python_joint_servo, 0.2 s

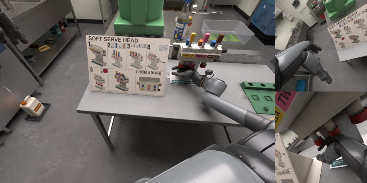R joints -23 62 -5 97 14 16 124, 542 -449 78, 61 76 -23, 78 -62 -1, 5, tips 16 32 124, 25 61 125, 6 44 75, -13 40 67. L joints 92 78 -50 107 -88 92 -140, 486 132 391, -5 6 -100, -98 19 6, 96, tips 17 13 122, 29 -106 123, 6 -107 125, -18 -107 121. Torso joints 602. Base. Head -24 50. Camera 124 -34 552, 59 -26 -76, -41 -91 0
right.servo_j([-0.396, 1.087, -0.083, 1.698, 0.249, 0.273, 2.173])
right.gripper.move(0.005)
right.move_thumb(0.016, 0.032, 0.124)
right.move_index(0.025, 0.061, 0.125)
right.move_middle(0.006, 0.044, 0.075)
right.move_ring(-0.013, 0.040, 0.067)
left.servo_j([1.608, 1.368, -0.880, 1.864, -1.544, 1.599, -2.450])
left.gripper.move(0.096)
left.move_thumb(0.017, 0.013, 0.122)
left.move_index(0.029, -0.106, 0.123)
left.move_middle(0.006, -0.107, 0.125)
left.move_ring(-0.018, -0.107, 0.121)
torso.move(0.602)
base.move(0.000, 0.000, 0.000)
head.move(-0.420, 0.864)

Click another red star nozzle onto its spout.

right.servo_j([-0.413, 1.130, -0.060, 1.726, 0.241, 0.252, 2.182])
right.move_thumb(0.017, 0.031, 0.124)
right.move_middle(0.006, 0.044, 0.076)
left.servo_j([1.603, 1.380, -0.875, 1.874, -1.539, 1.595, -2.450])
torso.move(0.603)
